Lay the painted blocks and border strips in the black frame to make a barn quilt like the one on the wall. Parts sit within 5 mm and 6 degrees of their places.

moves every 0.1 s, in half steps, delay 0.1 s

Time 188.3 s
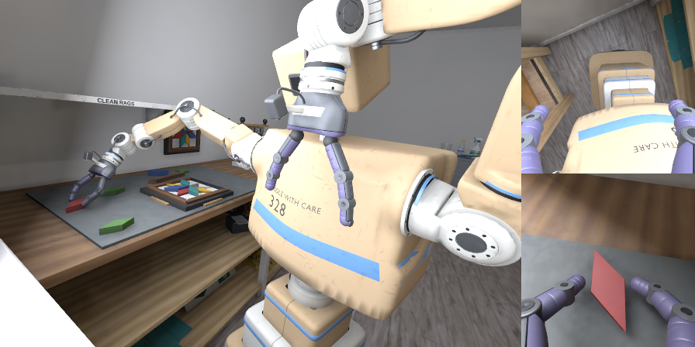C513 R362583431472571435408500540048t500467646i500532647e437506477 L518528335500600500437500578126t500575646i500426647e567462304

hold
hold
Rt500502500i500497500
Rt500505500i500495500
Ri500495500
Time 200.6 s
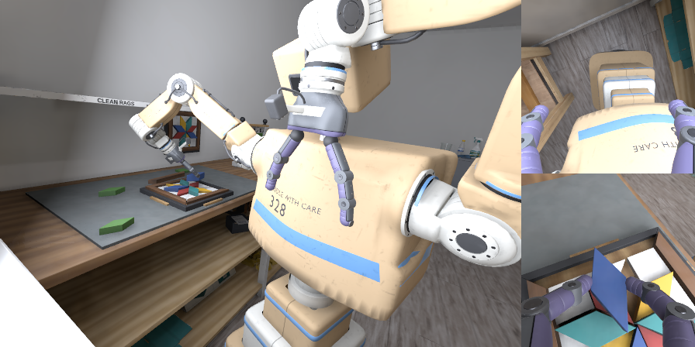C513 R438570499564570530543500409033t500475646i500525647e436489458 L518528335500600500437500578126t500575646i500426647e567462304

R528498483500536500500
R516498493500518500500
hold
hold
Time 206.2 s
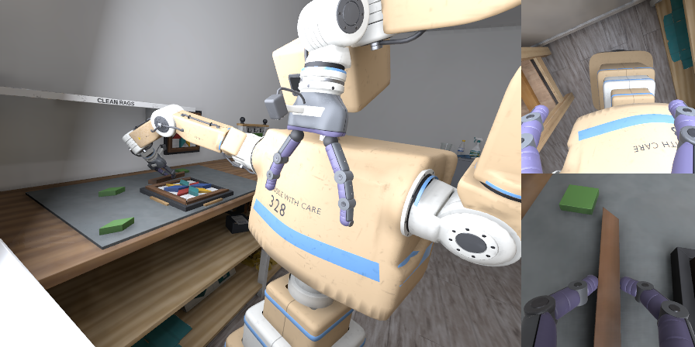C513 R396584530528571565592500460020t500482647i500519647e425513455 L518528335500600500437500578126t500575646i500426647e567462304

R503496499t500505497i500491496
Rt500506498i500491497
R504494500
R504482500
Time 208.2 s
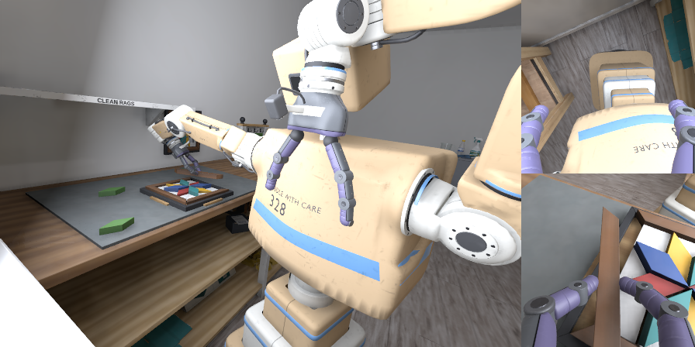C513 R437571515568571482474500404019t500482646i500518646e433511474 L518528335500600500437500578126t500575646i500426647e567462304

R552500486500548500500
R530500492500526500500
hold
R504496497
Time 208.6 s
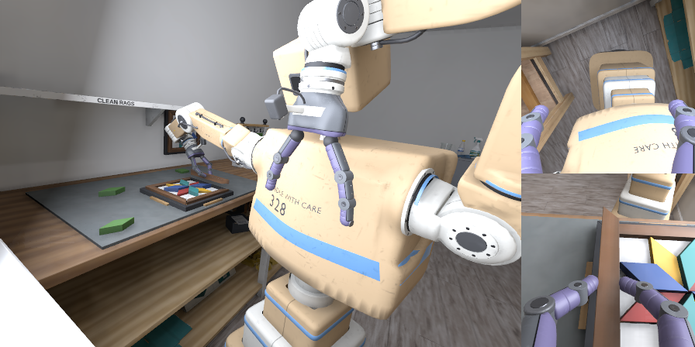C513 R446572512560571463447500415019t500482646i500518646e436509479 L518528335500600500437500578126t500575646i500426647e566462304

hold
hold
R504512500502500501500
R504524500
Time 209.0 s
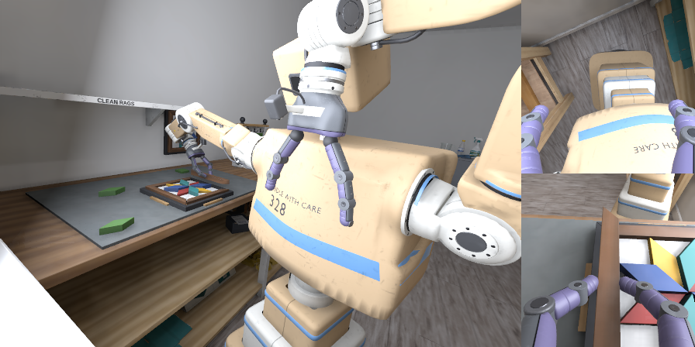C513 R446572512560571463448500415019t500482646i500518646e436509479 L518528335500600500437500578126t500575646i500426647e566462304

R504524500501500503500
R503514499
R502508497
R502506497
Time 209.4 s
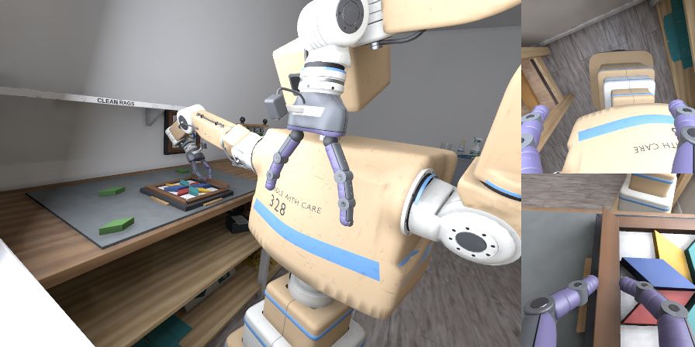C513 R446577512559572463447500415019t500482646i500518646e437511480 L518528335500600500437500578126t500575646i500426647e567462304

R503508499
R503510499
R503510499
R503506499
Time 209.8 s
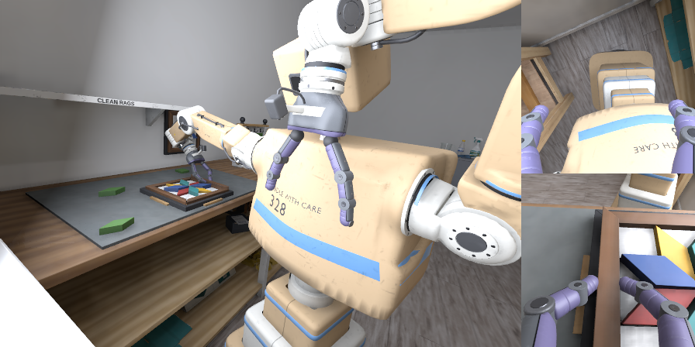C513 R446580511559572463447500415019t500482646i500518646e437512480 L518528335500600500437500578126t500575646i500426647e567462304

R503502499
hold
Ri500493498
hold
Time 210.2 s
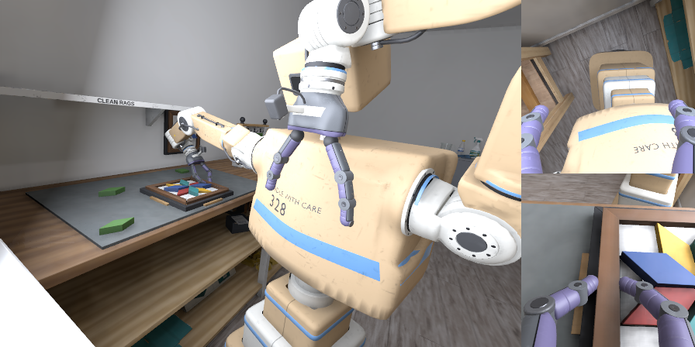C513 R446580511559572463447500415019t500482646i500518646e437512481 L518528335500600500437500578126t500575646i500426647e566462304

Rt500504499i500494499
Rt500501500i500498500
R503496499t500499500i500501500
R504494500t500497500i500504500
R503492499t500495500i500506500
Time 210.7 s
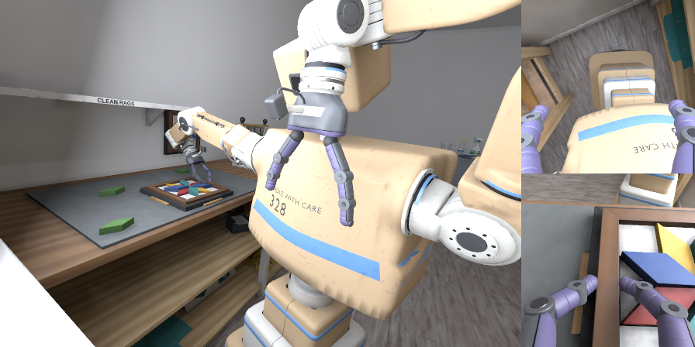C513 R446580511559572463447500415022t500480646i500519646e437512481 L518528335500600500437500578126t500575646i500426647e566462304

R503482499t500483500i500517500
R505474498t500473500i500527500
R508466498500502500500t500467500i500533500
R515462497502506501500
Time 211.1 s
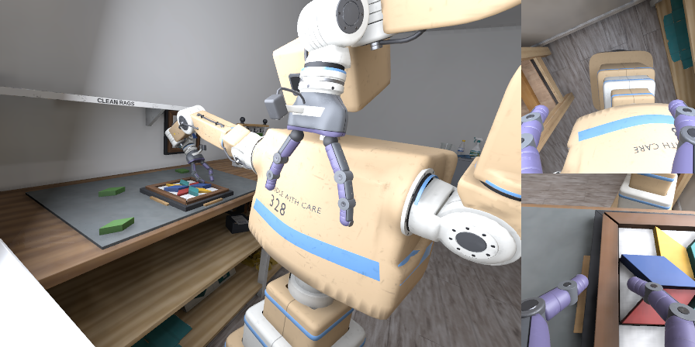C513 R446576511559572463447500415073t500454647i500544647e437510479 L518528335500600500437500578126t500575646i500426647e566462304

R532456495503516504500
R553452491503526504500
R575442489504538505500
R590432487506544506500
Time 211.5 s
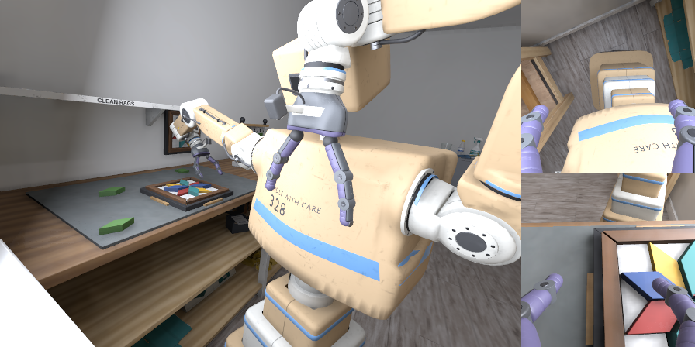C513 R453568510552574457436500423099t500442647i500557647e443500481 L518528335500600500437501578126t500575646i500426647e567462304

R598428484506548506500e579418519
R600430481507550504500e595414515
R600434481507550504500e597424507
R600436481508550502500
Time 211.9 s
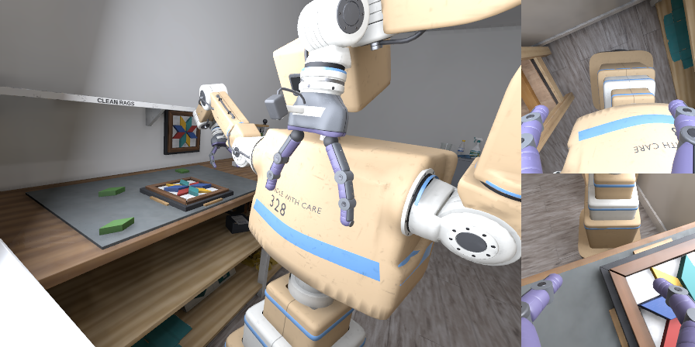C513 R472554507531579446413500450099t500442646i500557647e463482485 L518528335500600500437501578126t500575646i500426647e566462304

R582448484506540501500
R562460487504532500500
R534478492503516499500
hold
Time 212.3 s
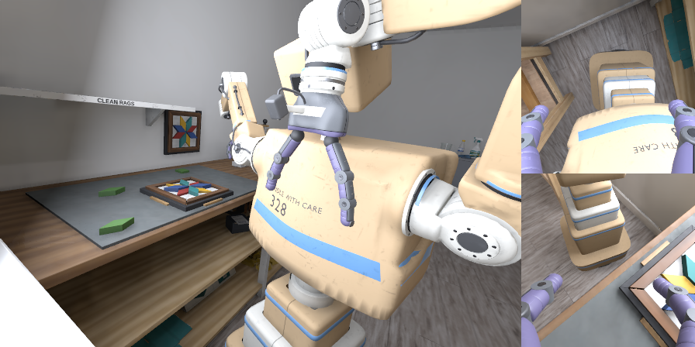C513 R487545504514581444403499475099t500442646i500557647e474475483 L518528335500600500437500578126t500575646i500426647e566462304

hold
R503498499
R500496500500502500500
R477490496502504501500
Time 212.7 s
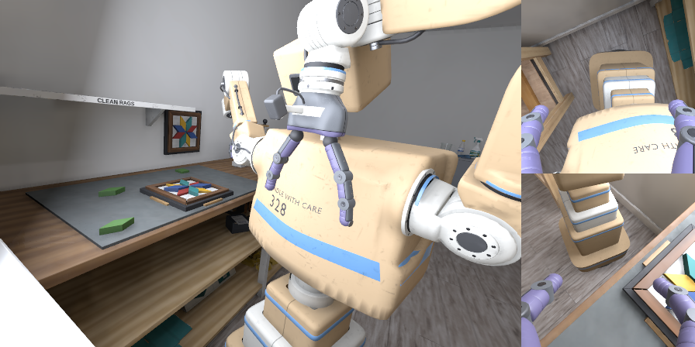C513 R487545504514582444403500475099t500442646i500557647e473475483 L518528335500600500437501578126t500575646i500426647e566462304

R447482493502508501500
R415476489504512500500
R395472487506516501500
R387470485505518503500
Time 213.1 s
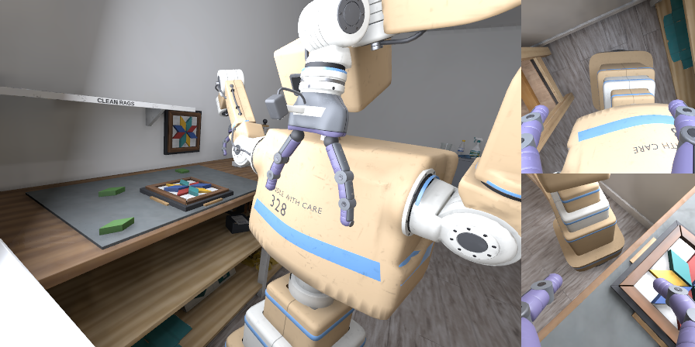C513 R474542502511583445402501482099t500442646i500558647e465475478 L518528335500600500437500578126t500575646i500426647e566462304

R387472485503518502500e473498475
R389474486503518502500e491494483
R389472486505518503500e496496491
R385472484505518503500e491502495
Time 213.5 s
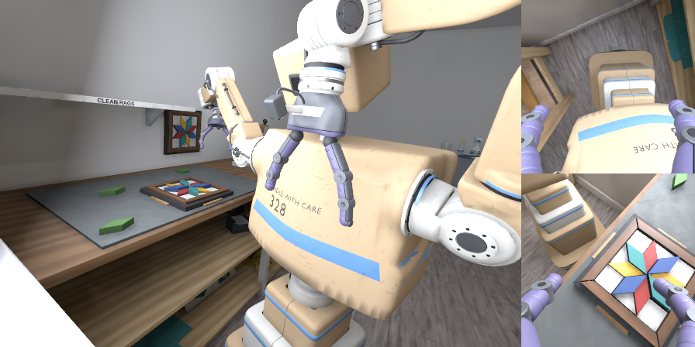C513 R450537499505585447400501493099t500442646i500558647e460475474 L518528335500600500437500578126t500575646i500426647e566462304

R390476484505516503500e487508499
R407480489505514503500e488512505
R431484491503512504500e492510507
R462488495e496506507
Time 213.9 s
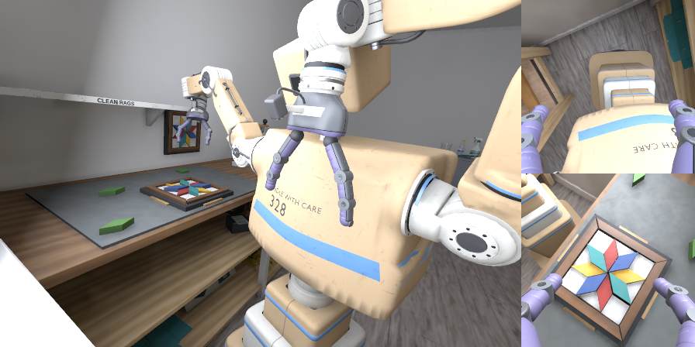C513 R429533496500587450400502503099t500442646i500558647e457477474 L518528335500600500437500578126t500575646i500426647e566462304

R487492499501504503500
R502496501
hold
hold
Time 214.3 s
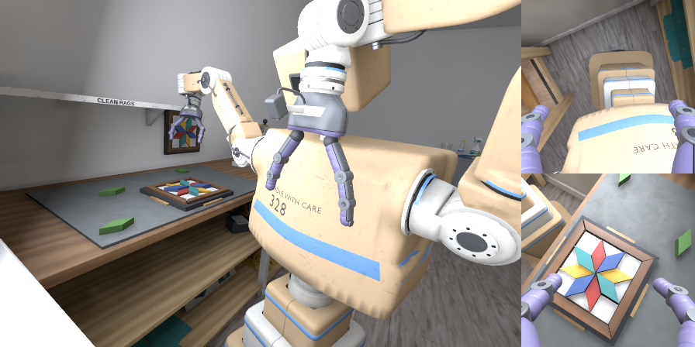C513 R425532496498587451400501506099t500442646i500558647e457477474 L518528335500600500437500578126t500575646i500426647e566462304

hold
hold
hold
hold
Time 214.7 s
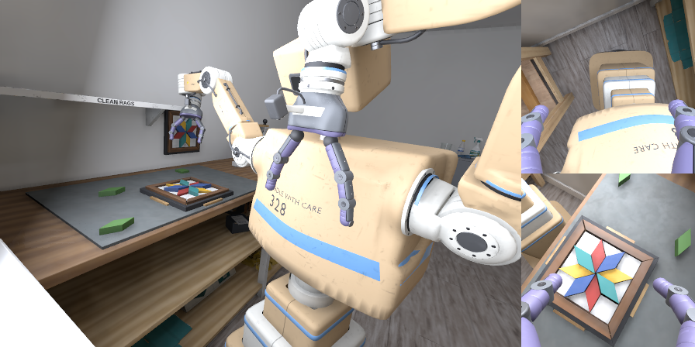C513 R425532496497587451400500506099t500442646i500558647e457477474 L518528335500600500437500578126t500575646i500426647e566462304

hold
hold
hold
hold
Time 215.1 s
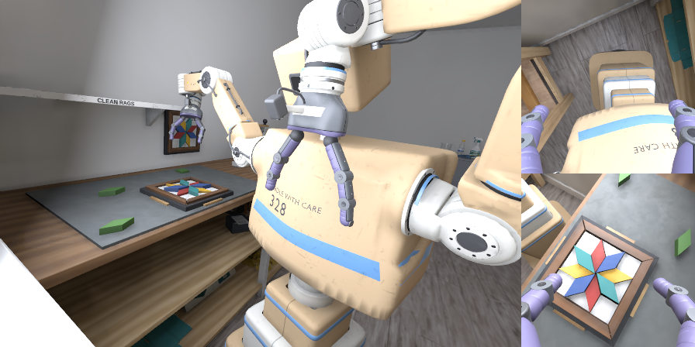C513 R425532496497587451400500506099t500442646i500558647e457477474 L518528335500600500437500578126t500575646i500426647e566462304

done
